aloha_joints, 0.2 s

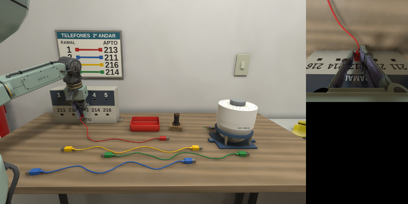R joints -58 101 79 77 -92 -91 -29, 839 200 66, 24 4 -97, -15 99 0, 16. Torso joints 584. Base. Camera 134 -243 362, 95 12 -29, 13 -99 1
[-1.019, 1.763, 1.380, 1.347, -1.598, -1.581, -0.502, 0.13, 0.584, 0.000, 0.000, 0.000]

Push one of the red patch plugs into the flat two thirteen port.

[-1.023, 1.765, 1.377, 1.355, -1.598, -1.582, -0.505, 0.00, 0.584, 0.000, 0.000, 0.000]
